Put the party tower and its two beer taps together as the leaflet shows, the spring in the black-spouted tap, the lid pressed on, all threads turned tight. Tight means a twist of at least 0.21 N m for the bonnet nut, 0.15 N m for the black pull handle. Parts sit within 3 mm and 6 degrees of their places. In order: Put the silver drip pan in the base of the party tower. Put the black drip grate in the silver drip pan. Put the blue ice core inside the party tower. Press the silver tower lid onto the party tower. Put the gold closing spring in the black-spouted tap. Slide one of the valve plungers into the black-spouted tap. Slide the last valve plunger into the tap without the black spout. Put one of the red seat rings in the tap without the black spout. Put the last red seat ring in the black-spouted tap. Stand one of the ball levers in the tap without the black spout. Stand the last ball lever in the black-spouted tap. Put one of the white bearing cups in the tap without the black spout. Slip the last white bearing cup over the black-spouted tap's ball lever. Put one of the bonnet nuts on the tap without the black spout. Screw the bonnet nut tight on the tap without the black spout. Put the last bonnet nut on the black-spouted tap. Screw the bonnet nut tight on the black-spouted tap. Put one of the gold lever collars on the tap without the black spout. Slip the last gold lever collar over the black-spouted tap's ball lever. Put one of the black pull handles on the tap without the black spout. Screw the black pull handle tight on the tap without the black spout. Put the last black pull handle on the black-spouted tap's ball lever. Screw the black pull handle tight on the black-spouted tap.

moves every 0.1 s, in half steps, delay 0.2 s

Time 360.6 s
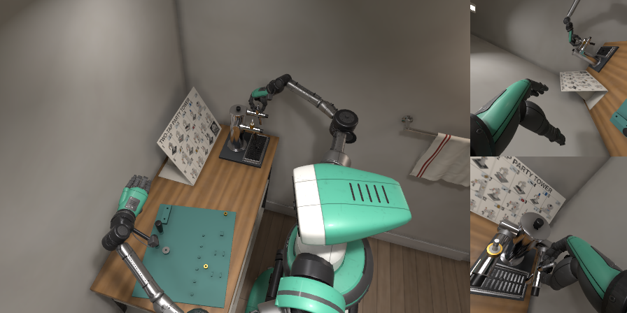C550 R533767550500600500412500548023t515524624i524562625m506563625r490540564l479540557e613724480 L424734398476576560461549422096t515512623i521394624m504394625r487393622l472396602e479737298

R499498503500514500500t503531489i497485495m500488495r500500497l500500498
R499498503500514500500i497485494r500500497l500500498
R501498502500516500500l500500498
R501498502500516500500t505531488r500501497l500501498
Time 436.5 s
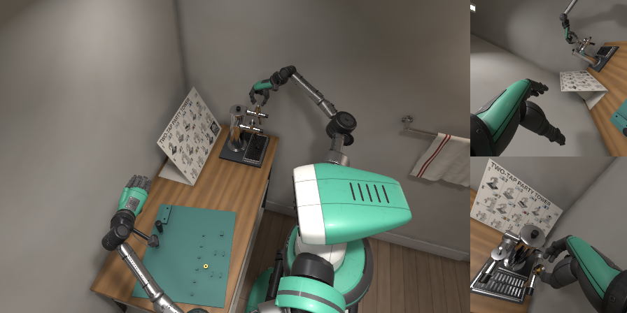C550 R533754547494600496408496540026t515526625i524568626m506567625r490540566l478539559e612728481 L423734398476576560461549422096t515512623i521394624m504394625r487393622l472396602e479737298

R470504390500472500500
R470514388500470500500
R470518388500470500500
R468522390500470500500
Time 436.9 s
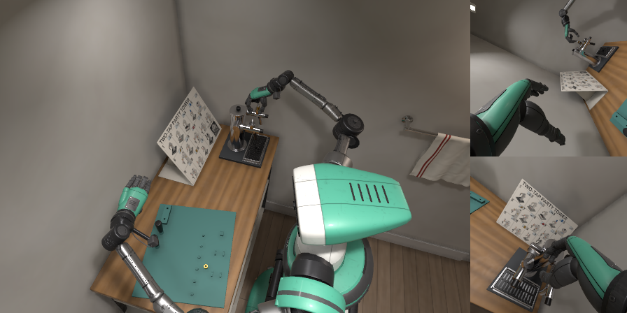C550 R528753527495600496403496523026t515526625i524568626m506567625r490540566l478539559e619728478 L424734398476576560461549422096t515512623i521394624m504394625r487393622l472396602e479737298

R469526392500472500500
R467530393500472500500
R467534393500470500500
R466536395500470500500e492510507
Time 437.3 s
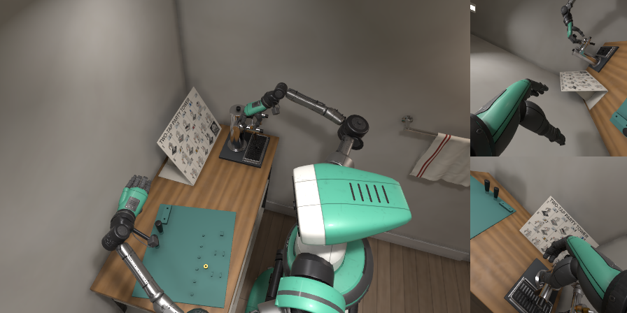C550 R521757505496600496400496502026t515526625i524568626m506567625r490540566l478539559e622727476 L424734398476576560461549422096t515512623i521394624m504394625r487393622l472396602e479737298

R466538397500472500500
R466538397501472502500
R466544397500472500500
R464544398500470500500
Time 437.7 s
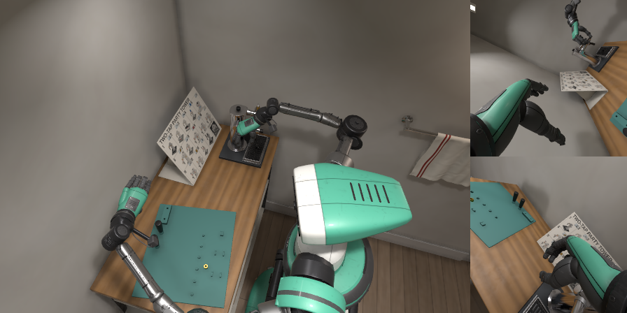C550 R515763486497600496401497484026t515526625i524568626m506567625r490540566l478539559e621728477 L423734398476576560461549422096t515512623i521394624m504394625r487393622l472396602e479737298

R465544400500470500500
R467546399502472499500
R467548399502472499500
R465548402501472502500
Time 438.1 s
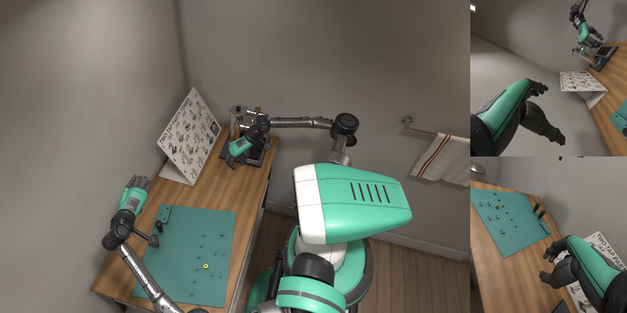C550 R507773462498600496408497462026t515526625i524568626m506567625r490540566l478539559e613729480 L423735398476576560461549422096t515512623i521394624m504394625r487393622l472396602e479737298

R465548402501472502500
R465548402500472500500
R465548402500472500500
R465548402501472502500
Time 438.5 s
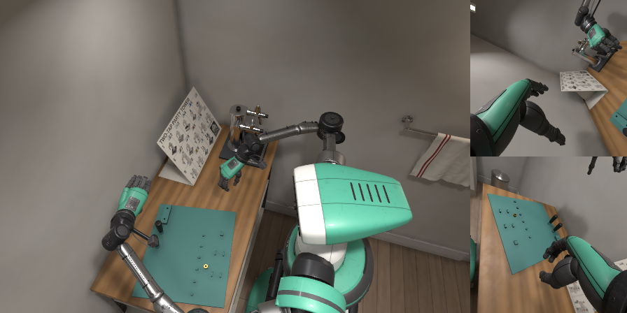C550 R501782445499600497416497446026t515526625i524568626m506567625r490540566l478539559e599732484 L424734398476576560461549422096t515512623i521394624m504394625r487393622l472396602e479737298

R467550401503472501500
R467548401503472501500e400530489
R467548401500472500500
R465548402501472502500
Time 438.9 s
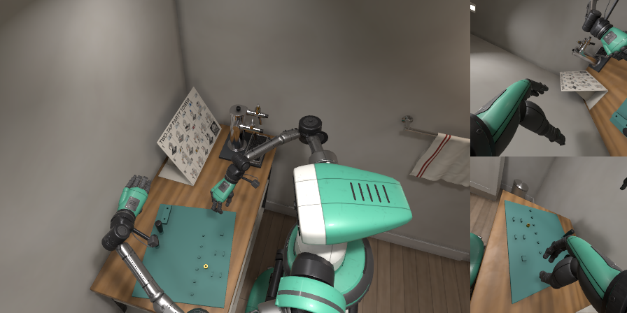C550 R493794422500600498430498429026t515526625i524568626m506567625r490540566l478539559e580739485 L423734398476576560461549422096t515512623i521394624m504394625r487393622l472396602e479737298

R465548402503472501500
R465548402503472501500
R468548403500472500500
R467548408500472500500e417530440
